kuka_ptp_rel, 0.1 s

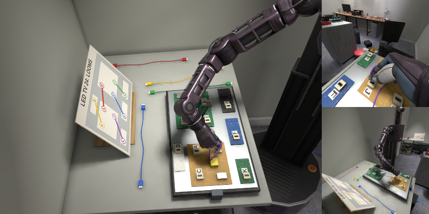R joints 37 44 -41 57 104 -75 -45, 461 -243 113, -44 36 -82, 70 72 -6, 0, tips 14 32 105, 16 43 106, 5 38 53, -9 36 47, -18 35 43. Torso joints 826. Base. Camera 1019 -71 1040, -50 -38 -78, -55 83 -6

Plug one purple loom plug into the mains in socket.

PTP_REL {A1 2.76, A2 -1.74, A3 -2.91, A4 -3.84, A5 -0.07, A6 -2.31, A7 -2.32}
